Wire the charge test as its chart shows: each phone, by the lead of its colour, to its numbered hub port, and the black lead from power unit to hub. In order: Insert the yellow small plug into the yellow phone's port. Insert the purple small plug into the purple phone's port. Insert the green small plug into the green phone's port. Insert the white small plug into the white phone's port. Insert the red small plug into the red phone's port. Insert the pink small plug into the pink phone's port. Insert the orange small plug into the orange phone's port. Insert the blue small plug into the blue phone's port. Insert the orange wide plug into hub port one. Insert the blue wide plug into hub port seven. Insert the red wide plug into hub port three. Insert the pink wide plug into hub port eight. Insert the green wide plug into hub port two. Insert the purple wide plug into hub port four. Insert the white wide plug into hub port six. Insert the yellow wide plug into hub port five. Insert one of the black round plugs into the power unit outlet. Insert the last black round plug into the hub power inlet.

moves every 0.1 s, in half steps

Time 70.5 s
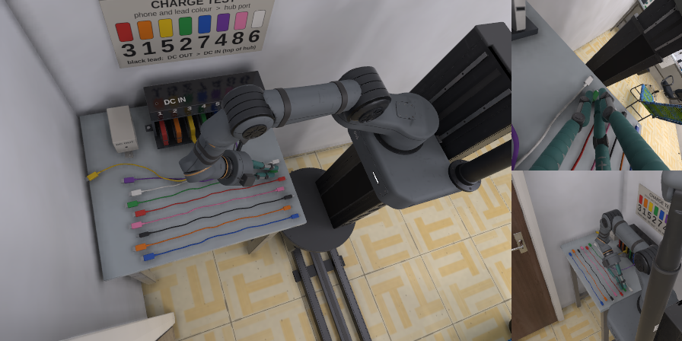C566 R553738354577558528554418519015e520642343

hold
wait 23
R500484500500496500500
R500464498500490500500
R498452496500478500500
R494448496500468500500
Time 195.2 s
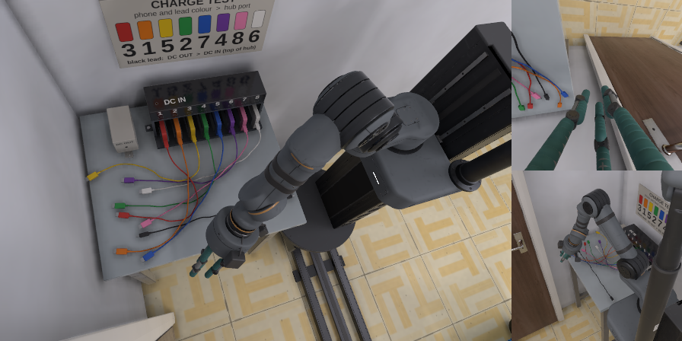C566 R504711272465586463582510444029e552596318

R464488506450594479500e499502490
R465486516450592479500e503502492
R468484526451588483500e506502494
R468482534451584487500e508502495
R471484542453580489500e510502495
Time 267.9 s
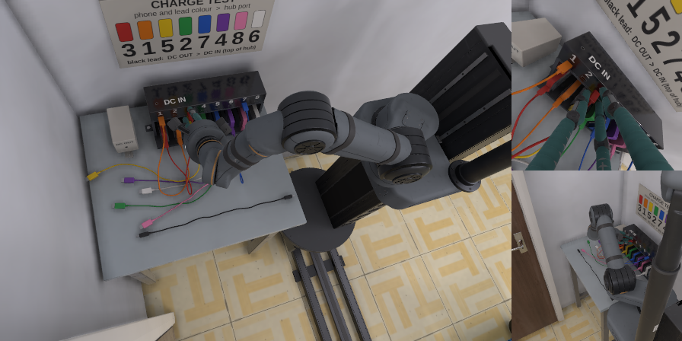C566 R488709377471558576481419555027e542617325

R500500502
R503492490
R506480472500496500500
R499476454500482500500
R489480449500468500500
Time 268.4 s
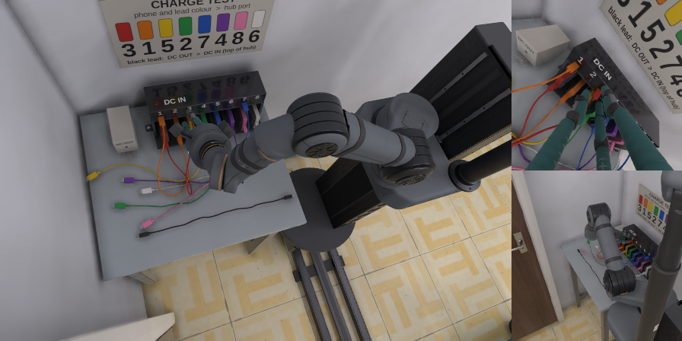C566 R488705370464558573476418553028e546614322

R477486451500464498500
R469490456500462498500
R463492456500462500500
R463494456500462500500
R463494456500462500500
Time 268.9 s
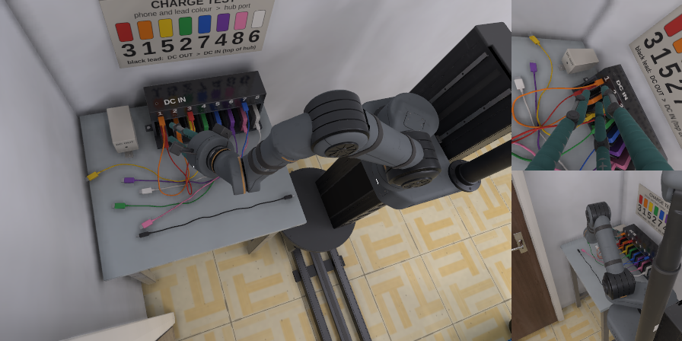C566 R480702359443558559460418542028e552609320

R463494458498462500500
R461496459498460500500
R461496461500460500500
R461496457500460502500
R463496454498462502500
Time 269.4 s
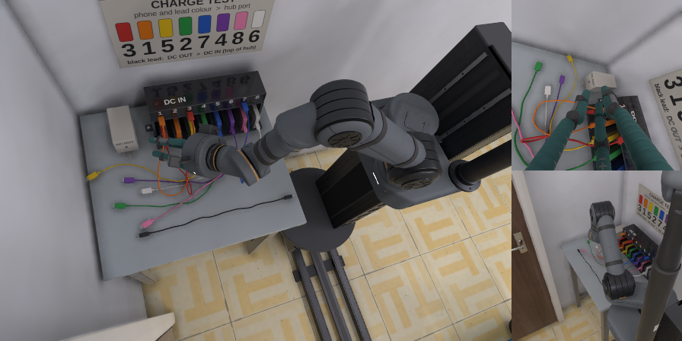C566 R469701346425558532447418522028e553607324

R469498454498462500500
R471498452498460500500
R475502450498460500500
R478504447500460500500
R480504445500460502500
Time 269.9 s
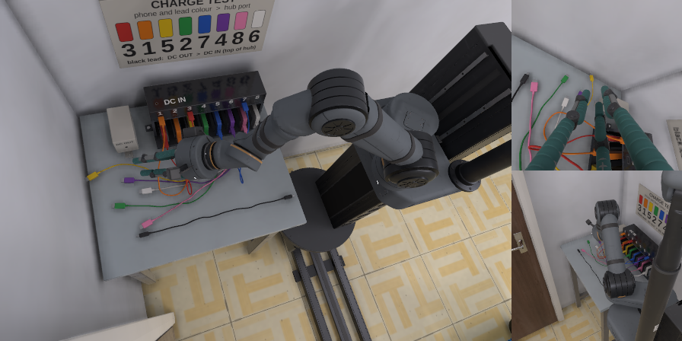C566 R463702332419558504442419502028e552607329

R482504445498460502500
R484506445498460500500
R482508447498460500500
R480512447498460500500
R483520449498460500500
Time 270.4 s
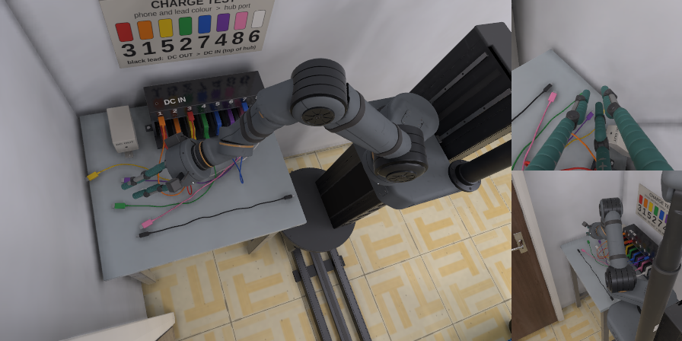C566 R458704317422558475445419481028e545609335

R485532457498460500500
R486544469498460502500
R489554483498460502500
R493558492498462500500
R496554500498472500500
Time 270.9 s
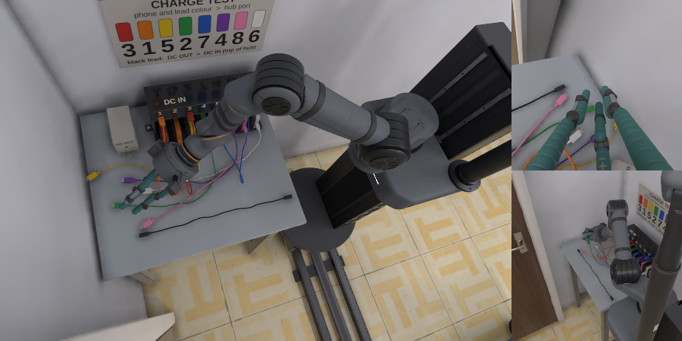C566 R456718311436558450455418464028e531621345

R498546502498484500500
R500528500
hold
hold
R500500502
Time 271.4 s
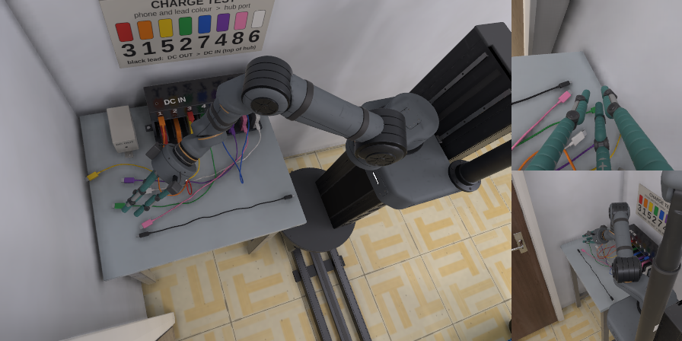C566 R456723311438557447457418462028e528627349

hold
R506510496500502500500
R515518489500504500500
R521524483500504500500
R521526483500506500500
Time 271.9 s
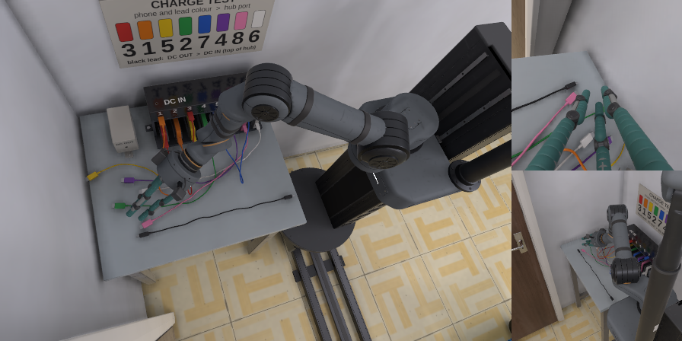C566 R459727309437557448456418464028e528629347

R527534484500506500500
R533542486500508500500
R527538490
R520526497
R512518503500502500500
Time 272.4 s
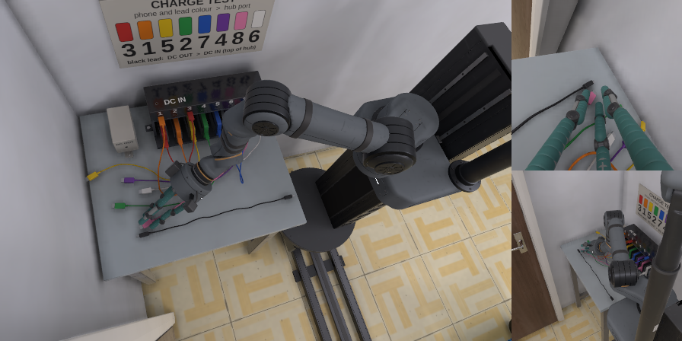C566 R466735306434557451454418466028e529636343

R506514506
R504510502
R500508500500500500472
R500506500
R500506500
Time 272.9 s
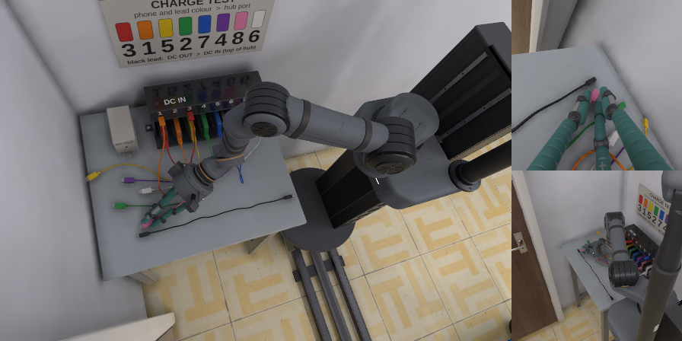C566 R467738307434557451454418466021e529638343

hold
hold
hold
hold
hold
R500502498
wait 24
